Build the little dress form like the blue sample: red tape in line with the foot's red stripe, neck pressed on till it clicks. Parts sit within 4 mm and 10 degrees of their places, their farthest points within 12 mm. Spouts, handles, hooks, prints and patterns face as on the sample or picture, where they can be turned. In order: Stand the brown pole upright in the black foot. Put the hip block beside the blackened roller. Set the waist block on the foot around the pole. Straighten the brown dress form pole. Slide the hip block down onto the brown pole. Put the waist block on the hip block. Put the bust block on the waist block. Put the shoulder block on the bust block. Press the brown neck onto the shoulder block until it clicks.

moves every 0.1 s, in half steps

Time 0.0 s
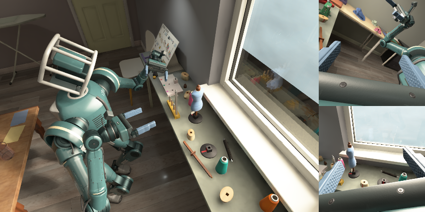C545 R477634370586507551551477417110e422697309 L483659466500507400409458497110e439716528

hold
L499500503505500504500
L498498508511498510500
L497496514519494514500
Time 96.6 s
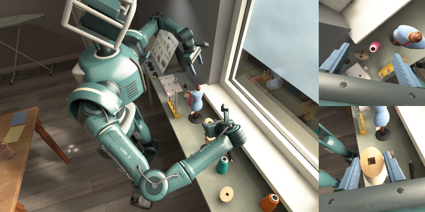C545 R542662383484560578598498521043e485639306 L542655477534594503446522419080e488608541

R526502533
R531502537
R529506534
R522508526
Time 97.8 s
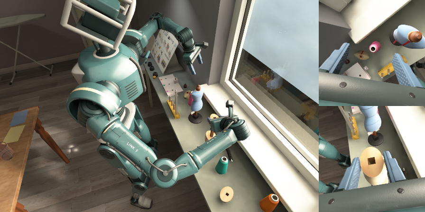C545 R550666392485559579598497521043e492641316 L542655477534594503446522419080e488608541

hold
R499504498
R496488498
R492476491
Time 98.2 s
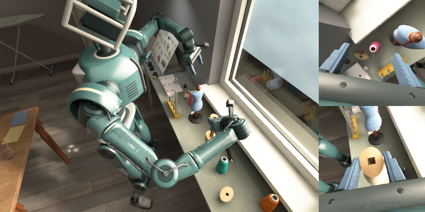C545 R550665392485560578598498521043e492640315 L543655477534594503446522419080e488608541

R485470484
R476480470
R470492465501498502500
R468498461
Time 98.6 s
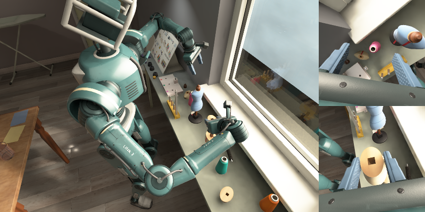C545 R545662386484560578598498521043e488639310 L542655477534594503446522419080e488608541

R471498466
R483498478
hold
hold
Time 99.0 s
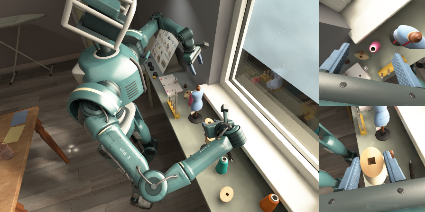C545 R542662382484560578598499521043e484639306 L542655477534594503446522419080e488608541

hold
hold
hold
R509500513
R518502524
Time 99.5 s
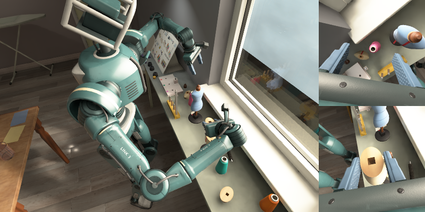C545 R543661384484560578598498522043e485639307 L542655477534594503446522419080e488608541

R527502535e529492527
R531504537
R526506533
R522508526500502500500
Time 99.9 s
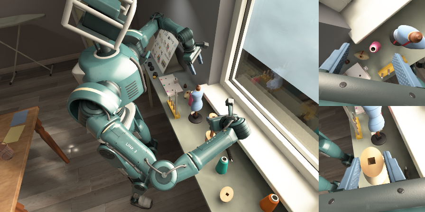C545 R548662391483560578598499522043e491638313 L542655477534594503446522419080e488608541

R514510517
R507514507
R501518502
R500520500
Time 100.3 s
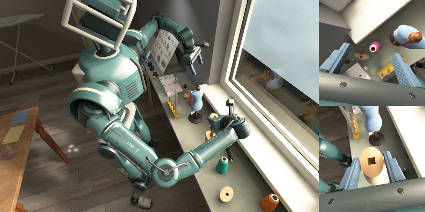C545 R550666392484560578598499521043e493639315 L542655477534594503446522419080e488608541

R500520500
R500520500
R500518500
hold
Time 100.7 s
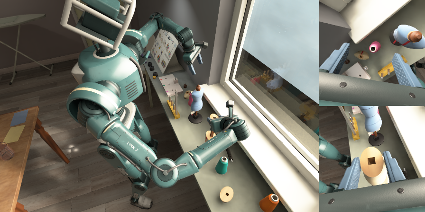C545 R550666393484559579598498521043e492640316 L542655477534594503446522419080e488608541

hold
R499502498
R496486498
R492474491
R485470481
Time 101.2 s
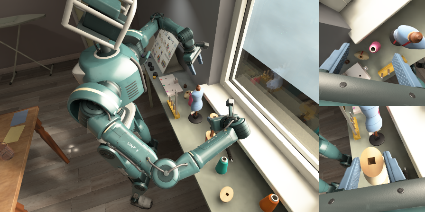C545 R549664392484560578598499521043e492639314 L543655477534594503446522419080e488608541

R476482470
R472494463500498500500
R471500462
R473498465
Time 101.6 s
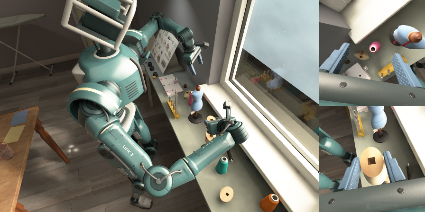C545 R544662385484560578598498521043e487639308 L542655477534594503446522419080e488608541

R482498479
hold
hold
hold
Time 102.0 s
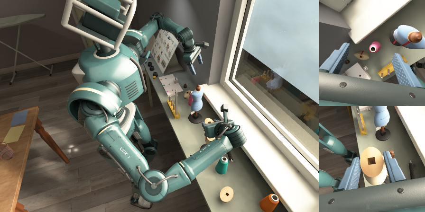C545 R542662382484560578598499522043e485639306 L542655477534594503446522419080e488608541

hold
R509500511
R520500523
R529502534
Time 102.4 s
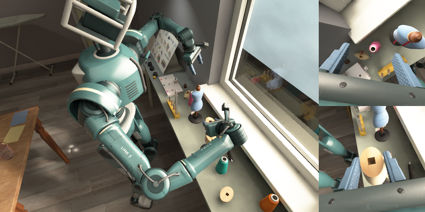C545 R544662384483560578598499522043e487638308 L542655477534594503446522419080e488608541

R533504536500502500500
R528504532
R521506525
R514512515
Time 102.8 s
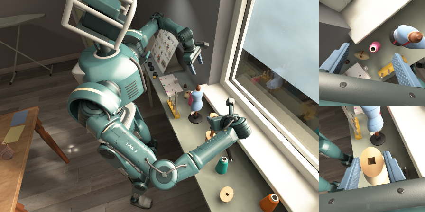C545 R549662391484560578598499521043e492638314 L542655477534594503446522419080e488608541

R508516509
R502518503
R500518500
R500520500
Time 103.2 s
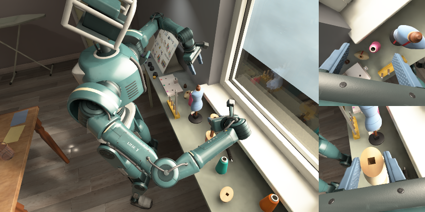C545 R550666392484560578598499521043e492640315 L542655477534594503446522419080e488608541

R500520500
R500512500
R500504500
hold
hold
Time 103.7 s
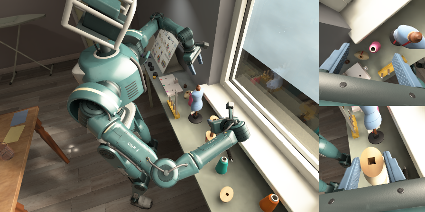C545 R550669392484560578598499521043e492641316 L542655477534594503446522419080e488608541

R500526500500500500508
R500554500
R500574500
R500576500500500500508
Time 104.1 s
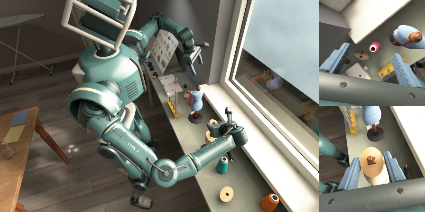C545 R551678392484560579598499521043e491645318 L542655477534594503446522419080e488608541

R499574498
R499568498
R501552497500500500500
R502534499
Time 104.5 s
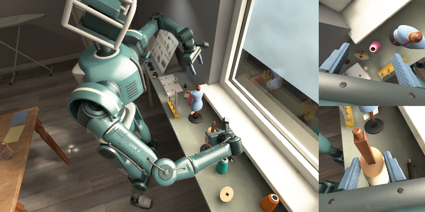C545 R551692392484559579598499521043e490650321 L542655477534594503446522419080e488608541

R500516500
hold
hold
R499508498498500501515
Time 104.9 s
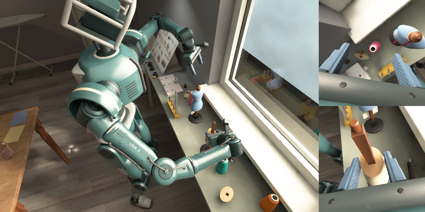C545 R551693392484559579598499521043e490650322 L542655477534594503446522419080e488608541

hold
hold
hold
hold
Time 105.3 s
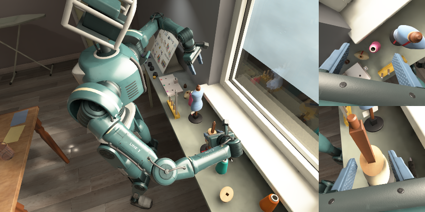C545 R551694392484559579598499521058e490651322 L542655477534594503446522419080e488608541

hold
hold
R501472497500500500540
R501446494497504502540
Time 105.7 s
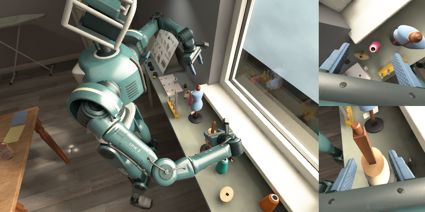C545 R551690391484560579598499520064e490650321 L542655477534594503446522419080e488608541

R502448484489512509539
R503468472483520518500
R504488466481524522500
R505502463478526521500
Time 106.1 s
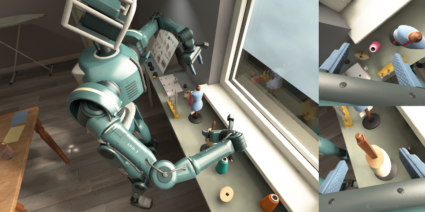C545 R551685386487567573599514505099e490644316 L542655477534594503446522419080e488608541

R503510465478528521500
R503510465480528520500
R505512463480528517500
R505510463480530517500
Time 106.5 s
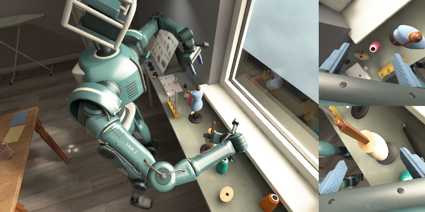C545 R552687378491576564595527482099e490641312 L542655477534594503446522419080e488608541

R505512463480530517500
R503512465481530515500
R505512463481532515500
R506510465483532514500
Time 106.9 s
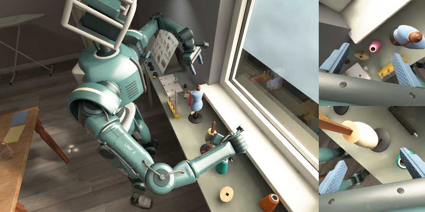C545 R553689371495584555584533457099e489638309 L542655477534594503446522419080e488608541

R503512465483532514500
R505512463481532512500
R505512463483534511500
R506512465483534511500
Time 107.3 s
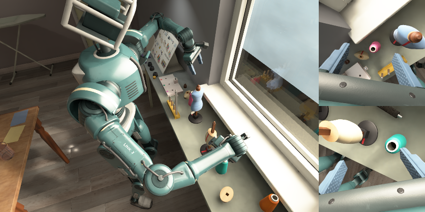C545 R554692363499590544567534434099e488636307 L542655477534594503446522419080e488608541

R503512465482534509500
R503510465484536508500
R505510463484536505500
R505512463484536505500
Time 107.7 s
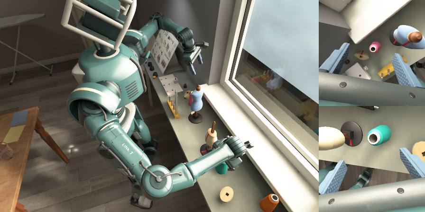C545 R555695356503594533546528416099e487634305 L542655477534594503446522419080e488608541

R503512465484536505500
R503512465486536504500
R505512463487536501500e497488492
R505512463487538501500
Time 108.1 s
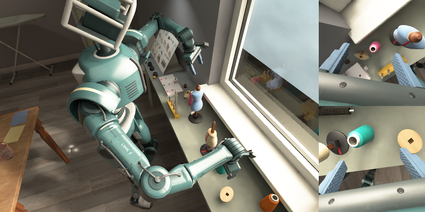C545 R556697348508597521521519404099e486632304 L542655477534594503446522419080e488608541

R506510465487538501500
R504512466488538500500
R504514466487538499500
R504514466488536496500
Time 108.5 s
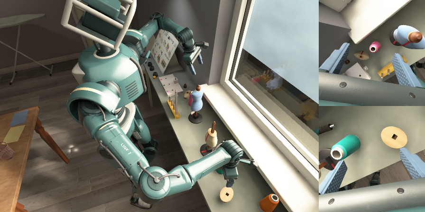C545 R557700341512599509493510401099e485631303 L542655477534594503446522419080e488608541

R504514466488536496500
R503516467490538495500
R504518469490538495500
R503518472490538492500
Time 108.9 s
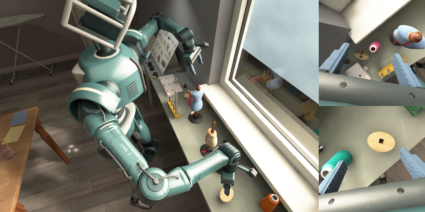C545 R558704334516599498466503406099e484632302 L542655477534594503446522419080e488608541

R504522473490538492500
R504524476491536489500
R503526479491536489500
R502528484491536489500
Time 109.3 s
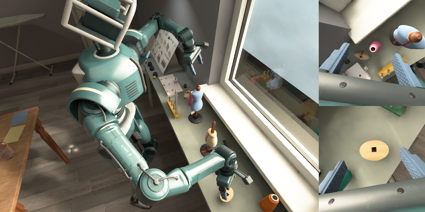C545 R559709329521597486442501419099e483635303 L542655477534594503446522419080e488608541

R502524489494530490500
R501518494496520493500
R501510497498510497500
R500502500499504498500
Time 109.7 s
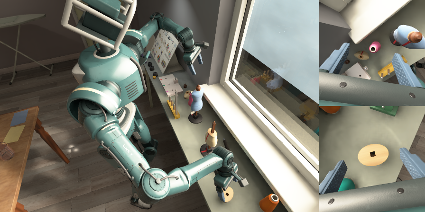C545 R559712328523595480432501427099e484637304 L542655477534594503446522419080e488608541

hold
hold
R503524501
R503548501
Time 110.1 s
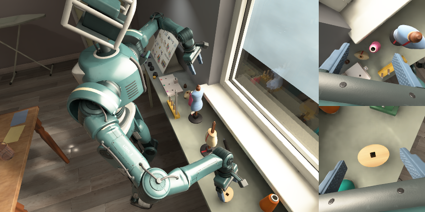C545 R559715328523595480431501427099e484638305 L542655477534594503446522419080e488608541

R501562502
R503560498
R502556499
R502544499
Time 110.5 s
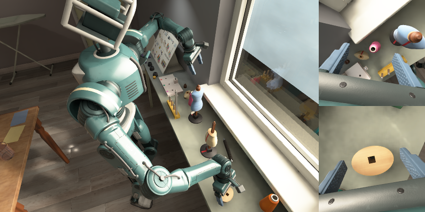C545 R560728328522595480431501427099e485644310 L542655477534594503446522419080e488608541

R501526502
R500508500
hold
hold
R500500500500500500460
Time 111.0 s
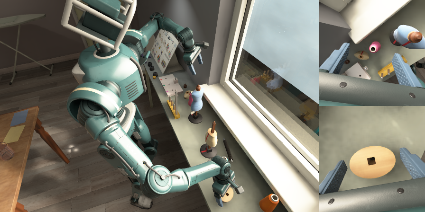C545 R560730328523595480431501427099e485645311 L542655477534594503446522419080e488608541

R500500500500500500460
R500500500500500500460
R500500500500500500460
R500500500500500500460
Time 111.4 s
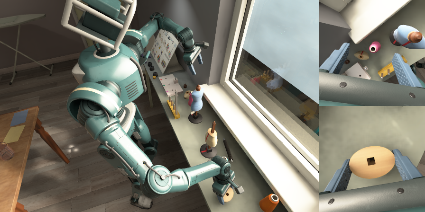C545 R560730328523595480431501427074e485645311 L542655477534594503446522419080e488608541

R500500500500500500490
R500500500500500500490
R500500500500500500490
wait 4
R498474501
R494450506500496500500
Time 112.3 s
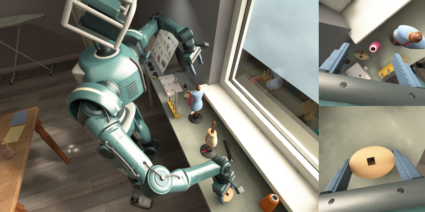C545 R559728328523595480432501427073e485645310 L542655477534594503446522419080e488608541

R480432525501490502500e491464468
R459432548502482503500e486462464
R446434561502476503500
R439440568502474503500
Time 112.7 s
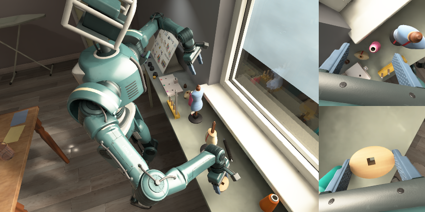C545 R554715335524596483439501421073e482638303 L542655477534594503446522419080e488608541

R438442570502474503500
R442442573499472503500
R449440576501472502500
R453438578501472502500
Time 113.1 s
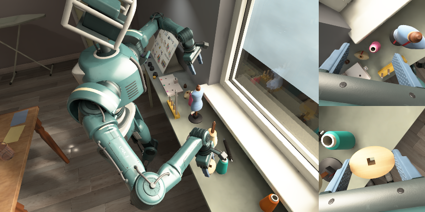C545 R540701351526596489458501409073e481634300 L542655477534594503446522419080e488608541

R461436580501472502500
R466434581501472502500
R474432581501472502500e538474526
R479432582500472500500e544470531
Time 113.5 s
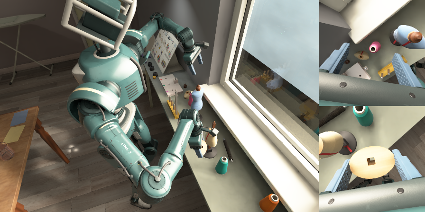C545 R533687368527596495478501403073e486630303 L542655477534594503446522419080e488608541

R489432583500472500500
R497430585500472500500
R511430583501472497500
R522432583501472497500
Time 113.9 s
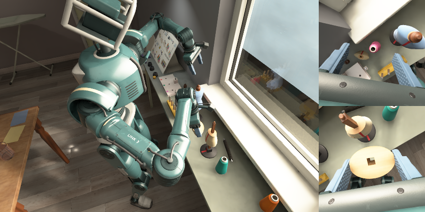C545 R532672386529596501499501400073e497623313 L542655477534594503446522419080e488608541

R534436578501472497500
R539442572501474497500
R532470550501478497500
R519498530501484497500
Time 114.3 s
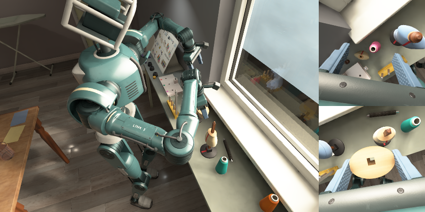C545 R539661400529595506517501402073e504618325 L542655477534594503446522419080e488608541

R508508512501492497500
R502504503
hold
hold
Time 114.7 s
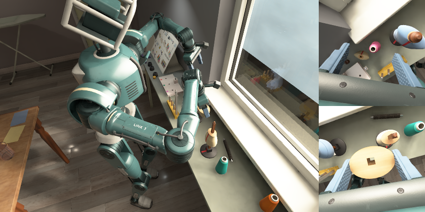C545 R540662402530595507521501402073e505618326 L542655477534594503446522419080e488608541

R513500487
R526500474501500497500
R536500463
R540502458
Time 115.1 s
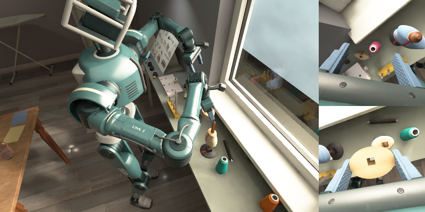C545 R545662396531595508521501402073e503618323 L542655477534594503446522419080e488608541

R537504462
R528508470
R518510479
R508512490
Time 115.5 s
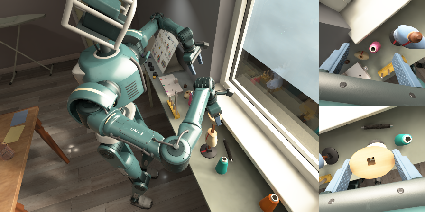C545 R551664391531595508521501402073e501619319 L542655477534594503446522419080e488608541

R503516498
R502520499
R500520500
R500518500
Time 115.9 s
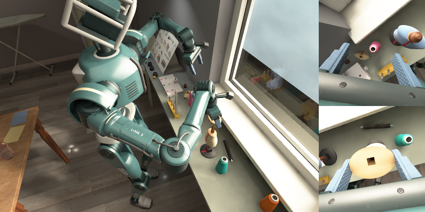C545 R551668391532595508521501402073e501621319 L542655477534594503446522419080e488608541

R500512500
hold
hold
R500518500500500500508
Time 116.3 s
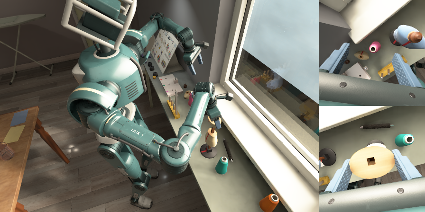C545 R551669391532595508521501402073e501622319 L542655477534594503446522419080e488608541

R500538500
R500552500
R498554501500500500508
R497548499
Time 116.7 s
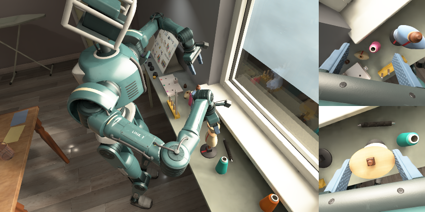C545 R551680391531595508521501402074e500626320 L542655477534594503446522419080e488608541

R499540498
R500528500
R500520500
R500510500
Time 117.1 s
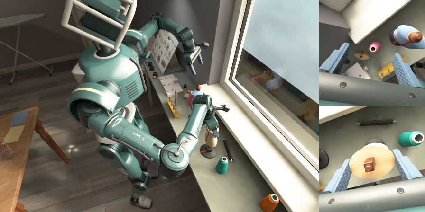C545 R551685390532595508521501402074e499630320 L542655477534594503446522419080e488608541

hold
hold
R500504500500500500525
hold
hold
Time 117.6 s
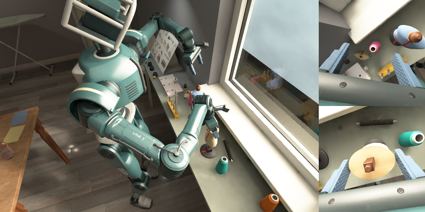C545 R551686390532595508521501402086e499630320 L542655477534594503446522419080e488608541

hold
hold
hold
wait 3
R499474498 L497520514498500501530
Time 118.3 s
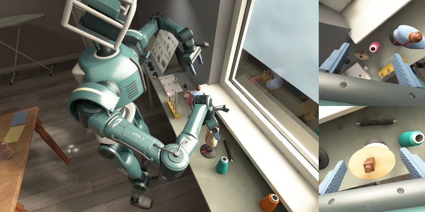C545 R551686390532595508521501402099e499630320 L542655477534594503446522419080e488608541

R500448496e505466492 L493544530495500503500
R493428478498500501500 L487568546492500503500
R484424456494500502500 L485582555492500503500
R478436429493500500500 L484590556491500504500
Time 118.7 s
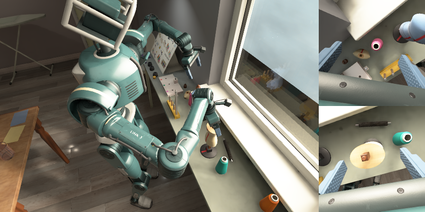C545 R549672386532595506521499402099e498622316 L540668485532595499446517418110e477611545

R473454410491498501500 L485590555491498504500
R470468401491500501500 L485592555491498504500
R468472399491500501500 L486594552491500504500
R466476398491500501500 L486594552491500504500
